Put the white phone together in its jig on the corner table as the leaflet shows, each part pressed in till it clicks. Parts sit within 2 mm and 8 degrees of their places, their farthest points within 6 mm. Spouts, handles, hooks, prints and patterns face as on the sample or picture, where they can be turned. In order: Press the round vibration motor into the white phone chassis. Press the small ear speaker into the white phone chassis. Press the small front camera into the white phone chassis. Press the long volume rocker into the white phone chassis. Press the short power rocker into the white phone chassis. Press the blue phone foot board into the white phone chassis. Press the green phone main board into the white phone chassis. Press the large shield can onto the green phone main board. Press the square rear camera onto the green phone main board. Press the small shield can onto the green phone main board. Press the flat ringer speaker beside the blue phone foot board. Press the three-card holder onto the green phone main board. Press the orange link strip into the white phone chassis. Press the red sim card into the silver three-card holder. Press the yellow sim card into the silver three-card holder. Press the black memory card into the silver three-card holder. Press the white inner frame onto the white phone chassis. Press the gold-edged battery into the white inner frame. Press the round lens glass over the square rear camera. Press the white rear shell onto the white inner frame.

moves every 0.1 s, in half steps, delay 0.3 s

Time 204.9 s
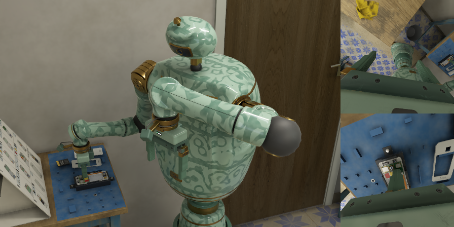C527 R408760614499600500470500595000e469718654 L497664486501600501431500572110e561622457

hold
hold
R502504502
R502510502e510506492
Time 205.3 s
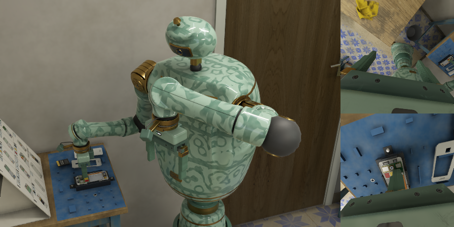C527 R409760614499600500469500595000e469718654 L497664486501600501431500572110e561622457

R502522502
R502534500
R502534500
hold
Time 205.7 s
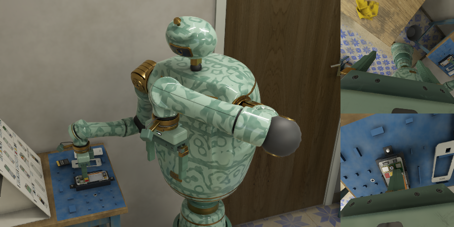C527 R408760614499600500469500595000e469719654 L497664486501600501431500572110e561621457

hold
R502532502
R502518502
R502506500
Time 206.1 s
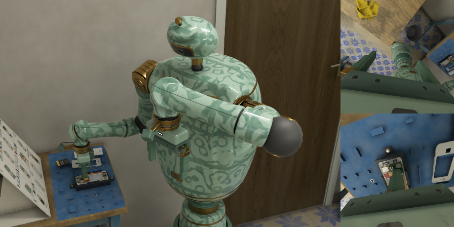C527 R408761614498600500468500595000e470719653 L497664486501600501431500572110e561622457

R502502500
hold
hold
hold
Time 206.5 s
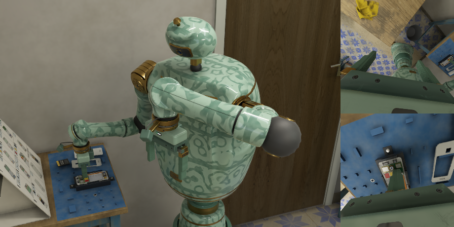C527 R408761614499600500468500595000e469719654 L496664486501600501431500572110e561622457

R499486508
R498472522500500500540
R492472557498500502540e514486527
R488484589497502504540e531486530
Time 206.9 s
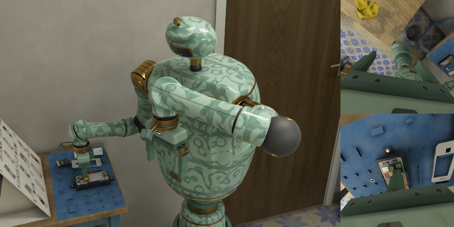C527 R409760614499600500469500595000e469719654 L496664486501600501431500572110e561621457

R485494607499504506536e537486529
R485500607499502506500e535486522
R487506595499502506500e528490515
R488510579e519494507
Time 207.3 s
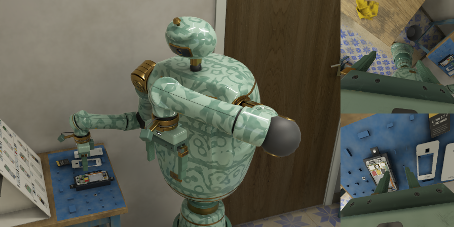C527 R406756628497600498469501595056e472716659 L497664486501600501431500572110e561622457

R493516554502502502500
R497516530
R498512514502500502500
R499504504
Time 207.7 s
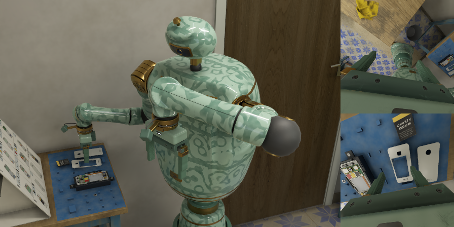C527 R403757646494600497470501596069e478714663 L497664486501600501431500572110e561621457

hold
hold
hold
R498498500e495482526
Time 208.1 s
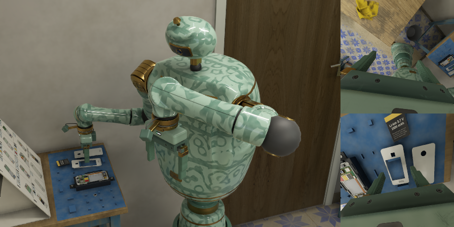C527 R403759649493600498471500596069e479714662 L496664486501600501431500572110e561621457

Re491462549
R498498502e489450559
Re486450554
hold
hold
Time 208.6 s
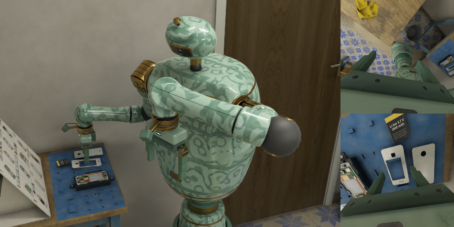C527 R403759649493600498471500596069e478710667 L496664486501600501431500572110e561621457

hold
hold
hold
hold
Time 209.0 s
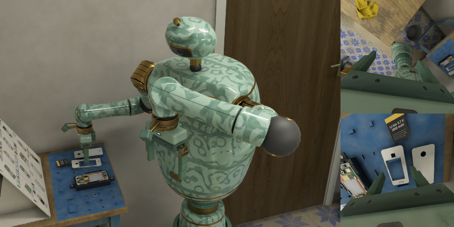C527 R403759648493600498471500596069e476704674 L496664486501600501431500572110e561622457

hold
R502516498501500504500
R502532498503498507500
R502534498
R500526498
R500518500
R500510500
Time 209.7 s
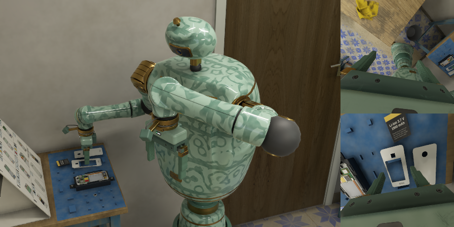C527 R403763648491600499470499595069e478706672 L496664486501600501431500572110e561622457

hold
R500500500
R500500500500500500488
hold
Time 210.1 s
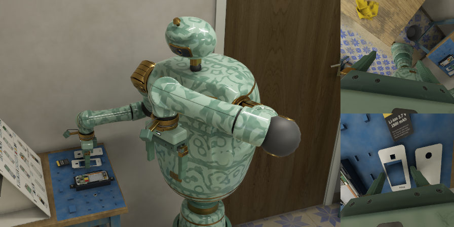C527 R403767648490600499470498595069e478707670 L496664486501600501431500572110e561622457

hold
hold
R500496500
R501478496
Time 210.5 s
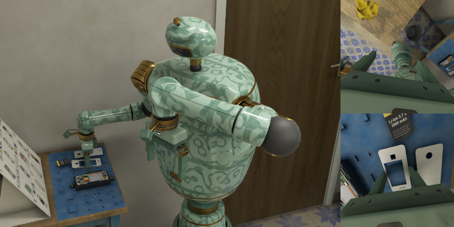C527 R403767648490600499470498595060e478707670 L496664486501600501431500572110e561622457

R504458489
R515450464500500498500
R523454437501498494500
R528468420501496492500
R532484412499496492500
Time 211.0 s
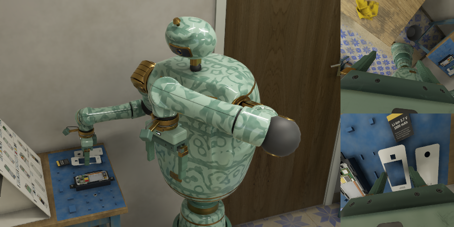C527 R404761646490600499470498595060e478706672 L496664486501600501431500572110e561622457

R532492410499496494500
R532496414499496494500e465512482
R527502426499496494500
R521508441
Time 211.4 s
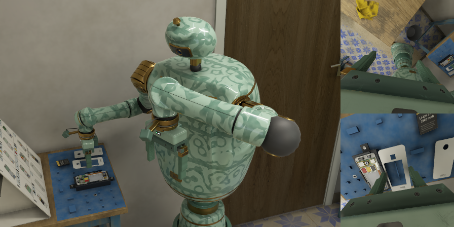C527 R410756630495600500468499595060e473704673 L496664486501600501431500572110e561622457

R515512462498498498500
R508512479
R504508491
hold
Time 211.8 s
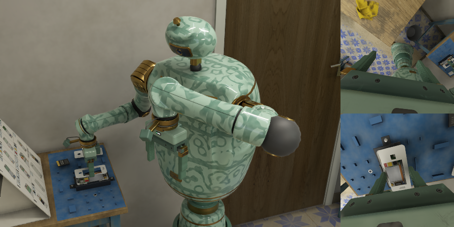C527 R415756616498600500466499594060e466707670 L496664486501600501431500572110e561621457

hold
R500500500500500498500
hold
hold
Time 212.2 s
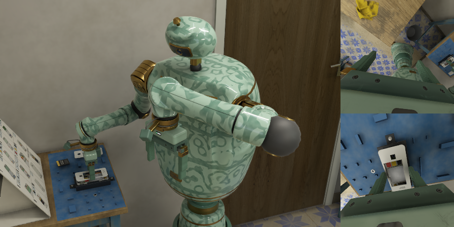C527 R416758614498600499465500594060e466708668 L496664486501600501431500572110e561621457

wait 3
R502506502
R502512502
R502514500
R502512500
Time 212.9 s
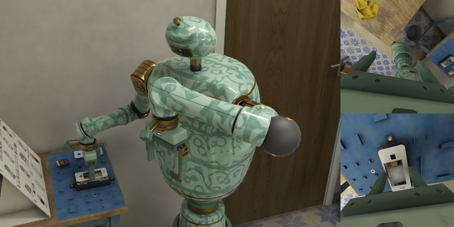C527 R416758614499600500465500594060e465708668 L496664486501600501431500572110e561621457

hold
R500502500500500500505
hold
hold
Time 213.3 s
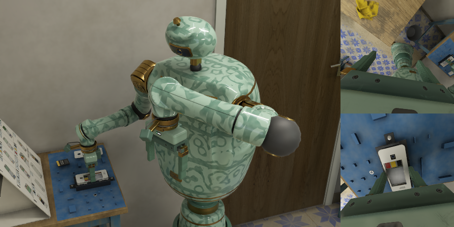C527 R416761614499600500465500594060e467709667 L496664486501600501431500572110e561621457

hold
R500500500
R500492500
R500484500e498498502
hold
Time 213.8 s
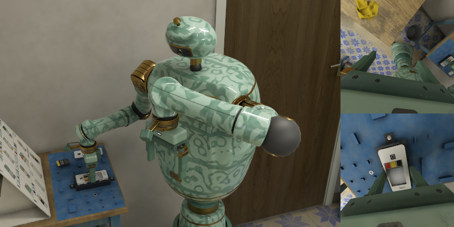C527 R416761614499600499465500594065e467709667 L497664486501600501431500572110e561621457

hold
hold
R500500500500500500477
hold
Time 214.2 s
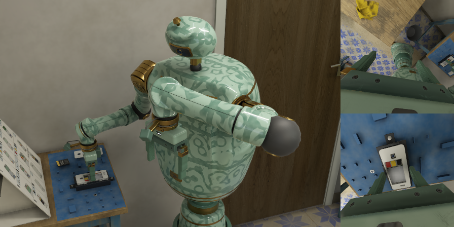C527 R416759614499600500465500594065e466709668 L497664486501600501431500572110e561621457

hold
hold
R500504500
R500514500
R500522500
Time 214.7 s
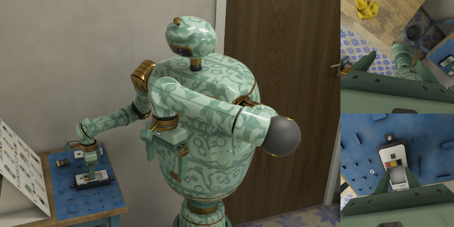C527 R416759614499600500465500594042e466709667 L496664486501600501431500572110e561621457

R500528500
R502532502
R502532502
R502524502
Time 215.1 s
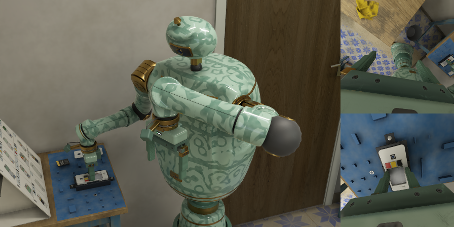C527 R416760614499600500465500594042e467709667 L497664486501600501431500572110e561621457

R502510502
R502502502
hold
hold
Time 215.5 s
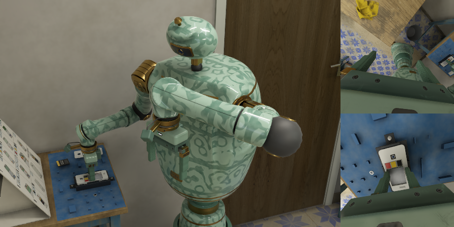C527 R416760614499600500465500594042e467709667 L497664486501600501431500572110e561622457

hold
hold
R493486507500498500500e495496503
R480470519500498500511e486488512
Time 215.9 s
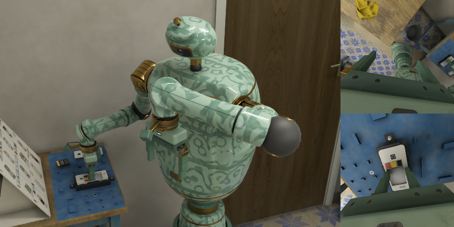C527 R416760614499600499465500594042e467709667 L497664486501600501431500572110e561622457

R459468537500496500500e479480517
R440480554500496500500e475480514
R428490564500494500500e476484508
R425498566500494500500e475490504
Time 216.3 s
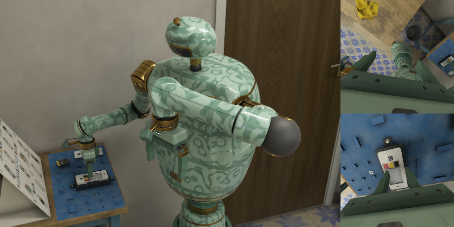C527 R413757616499600499464500593053e465708668 L496664486501600501431500572110e561622457

R425500568502494500500e472492499
R425500566502494500500e468492496
R428500564500494502500e467492494
R430502563500494502500e465492492
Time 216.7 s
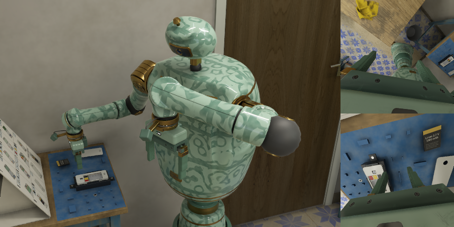C527 R398755630500600499461501592053e460704670 L496664486501600501431500572110e561621457

R439506556502494502500e468494488
R452510544e472498487
R468514529502498500500
R483516515
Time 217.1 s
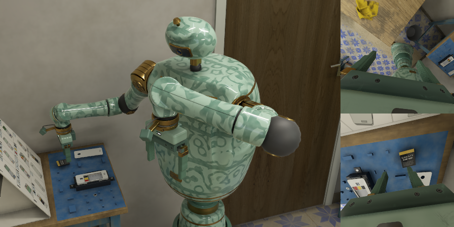C527 R383755643499600499457501590053e453703669 L496664486501600501431500572110e561622457

hold
hold
hold
R500500500
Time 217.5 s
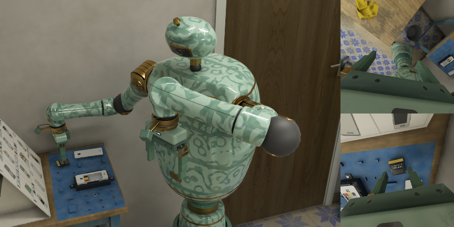C527 R377758649500600500455500589053e448702667 L496664486501600501431500572110e561622457

hold
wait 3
R500516500500498500500
R500530500
R500532500
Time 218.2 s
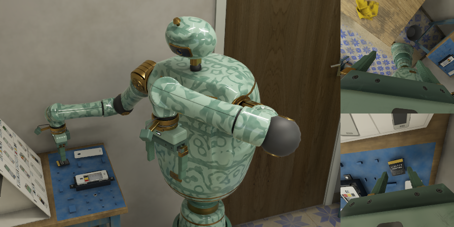C527 R377758649499600500455500589053e448702667 L496664486501600501431500572110e561622457

R500524500
R500516500
R502510500
hold
